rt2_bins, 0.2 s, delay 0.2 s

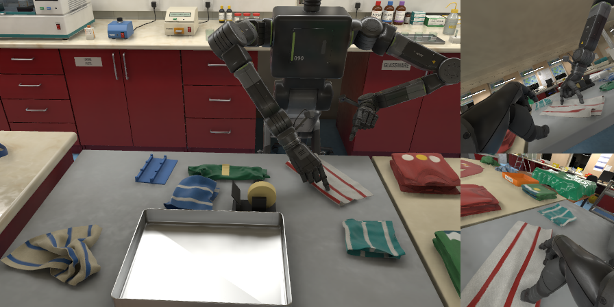R 523 -9 813, -18 35 -92, 88 47 1, 67, tips 16 -9 123, 15 103 124, 6 44 74, -10 41 65, -22 39 60. L 334 143 882, 71 -40 -58, -62 4 -79, 36, tips 15 -11 124, 15 -82 125, 7 -44 75, -10 -40 66, -21 -39 59. Base. Camera 1577 -237 1520, -86 -4 -51, -4 100 0

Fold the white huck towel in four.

0 127 127 128 130 128 117 77 128 128 128 128 129 128 128 128 128 128 128 128 128 128 128 128 128 128 128 128 128 157 128 128 128 128 128 128 128 128 128 128 128 128 128 128 128 128 128 128
